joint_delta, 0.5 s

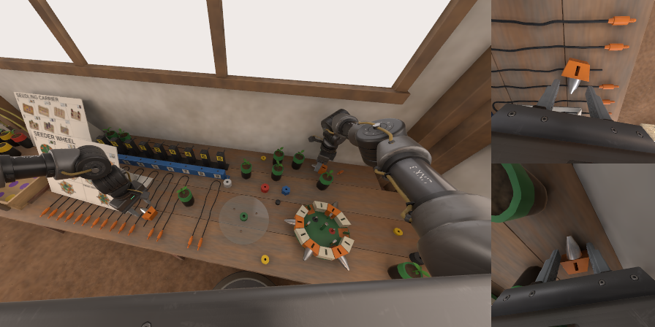R joints 79 21 -124 30 -59 26 52, 651 -408 859, 1 0 -100, 84 -54 0, 50. L joints 90 55 -125 104 -56 -8 20, 445 414 880, 0 0 -100, -89 46 0, 50. Torso joints 830. Base. Head -3 50. Camera 127 -3 1521, 64 -3 -77, -5 -100 0

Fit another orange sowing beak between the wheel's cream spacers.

R480471458441517551501500 B500500500 E500500
